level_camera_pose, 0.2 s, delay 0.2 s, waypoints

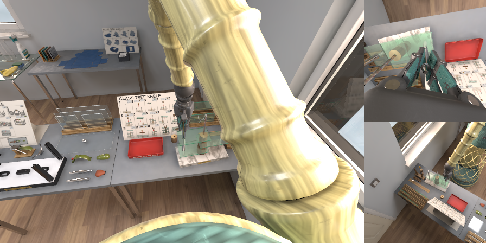R 7 612 586, 0 100 0, -96 0 29, 13. Base. Head -23 45. Camera 894, 0 70 71, 100 0 0
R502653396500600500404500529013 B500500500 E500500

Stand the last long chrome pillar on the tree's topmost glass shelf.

R502654397500600500405500530000 E501500
